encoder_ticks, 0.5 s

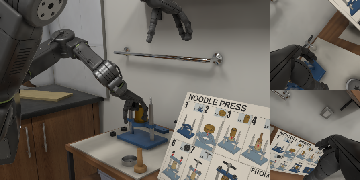R joints 157 29 -129 86 119 -71 42, 523 -158 461, 0 0 -100, 100 0 0, 81, tips 13 -10 103, 18 89 104, 3 90 105, -11 90 102, -24 88 86. L joints 118 37 -119 119 65 -70 96, 511 124 159, 0 1 -100, -99 -15 0, 59, tips 13 -3 105, 20 -75 105, 6 -75 105, -8 -34 54, -18 -34 49. Torso joints 638. Base. Camera 191 -936 515, 28 93 -22, 95 -30 -4
3836,2381,577,3023,3405,1237,2529,81,13,-10,103,18,89,104,3,90,105,-11,90,102,-24,88,86,3393,2475,694,3405,2791,1248,3137,59,13,-3,105,20,-75,105,6,-75,105,-8,-34,54,-18,-34,49,638,0,0,2048

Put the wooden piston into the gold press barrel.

3837,2380,578,3023,3406,1237,2530,81,13,-10,103,18,89,104,3,90,105,-11,90,102,-24,88,86,3338,2254,688,3358,2768,1248,3312,60,13,-3,105,20,-75,105,6,-75,105,-9,-34,56,-18,-33,50,638,0,0,2048
